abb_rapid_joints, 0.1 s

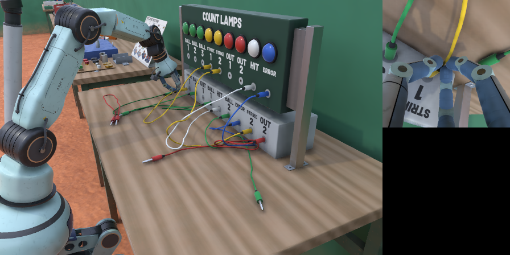R joints -35 18 81 -27 52 -50, 566 282 45, 40 -2 -92, -9 99 -6, 4, tips 0 -14 147, 7 4 148, -6 4 148. Torso joints 18. Base. Camera 113 -923 473, 35 83 -43, 91 -41 -3
MoveAbsJ [-34.9,18.4,80.8,-27.4,52.3,-49.5], vmax, fine, tool0;
g_MoveTo 3.7;
Set_thumb [0.0,-14.0,147.2];
Set_index [7.2,4.2,148.1];
Set_middle [-6.4,3.6,147.6];
Set_torso [17.9];
Set_base [0.0,0.0,0.0];

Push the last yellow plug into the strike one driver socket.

MoveAbsJ [-34.1,19.7,78.6,-26.7,52.7,-50.8], vmax, fine, tool0;
g_MoveTo 0.0;
Set_thumb [0.0,-9.7,145.4];
Set_index [-1.2,-0.9,144.1];
Set_middle [-1.8,0.9,144.4];
